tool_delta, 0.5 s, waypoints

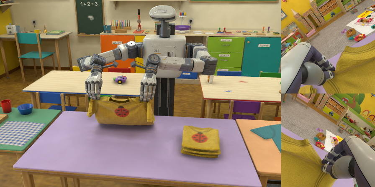R -225 530 1301, 6 94 -34, -13 -33 -94, 0, tips 15 40 125, 20 53 126, 3 49 126, -13 47 122, -28 49 109. L 7 528 1269, -15 94 -30, 12 32 94, 0, tips 14 -40 125, 21 -51 126, 3 -51 126, -13 -47 121, -28 -49 110. Camera 752, 0 37 93, 100 1 0

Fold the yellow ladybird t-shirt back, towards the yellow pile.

R494528551497497502501t501517494i499489496m501494497r500501500l500500500 L493471550503496497500t506467484i498517493m502509495r500500500l500499500
